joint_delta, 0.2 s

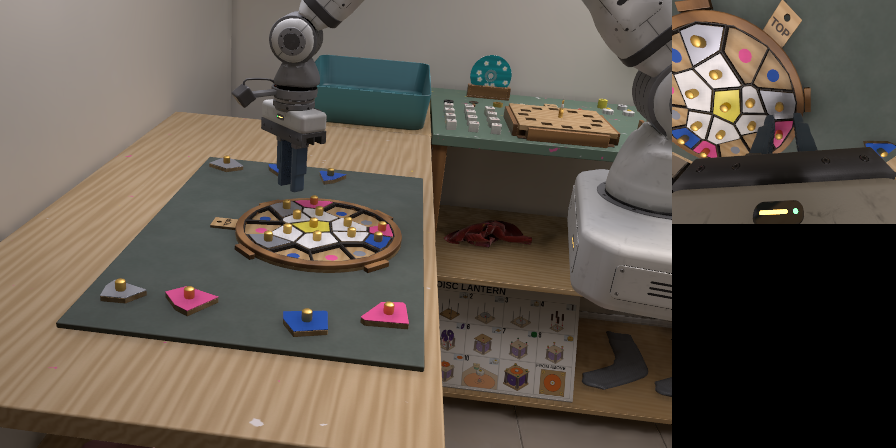R joints -8 40 100 0 41 -46, 608 75 64, 0 0 -100, 81 -59 0, 24. Torso joints 511. Camera 269 1085 447, 23 -89 -39, -96 -28 7

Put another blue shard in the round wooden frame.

R551487516499498450507
